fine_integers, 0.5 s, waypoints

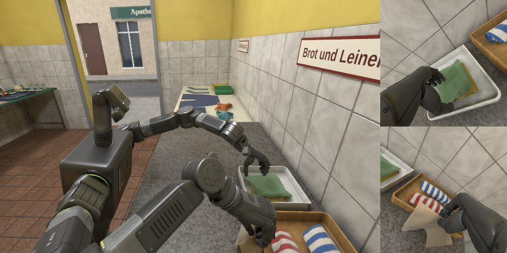R 538 -328 178, 14 -2 -99, 98 -10 14, 0, tips 16 36 124, 21 51 126, 5 50 125, -13 47 122, -27 49 109. L 662 1 88, 2 0 -100, -100 -6 -2, 60, tips 15 -9 124, 21 -84 125, 4 -84 125, -13 -84 121, -28 -87 109. Base. Camera 377 -637 604, 2 91 -41, 100 -3 -3
53772,-32802,17778,22494,20319,1416,0,1593,3555,12428,2093,5079,12579,502,5016,12521,-1306,4676,12189,-2710,4885,10933,66150,109,8831,-22747,21483,-147,5988,1479,-930,12409,2108,-8413,12532,366,-8423,12492,-1291,-8436,12117,-2752,-8698,10907,0,0,0

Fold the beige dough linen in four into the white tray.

53759,-32783,17811,22492,20329,1414,0,1973,7097,10651,1882,2910,11530,500,4015,11994,-1297,4638,12173,-2702,4881,10933,67032,43,5801,-22725,21385,-307,6012,1485,-917,12409,2103,-8468,12523,370,-8441,12492,-1287,-8446,12112,-2730,-8631,10898,2,9,0
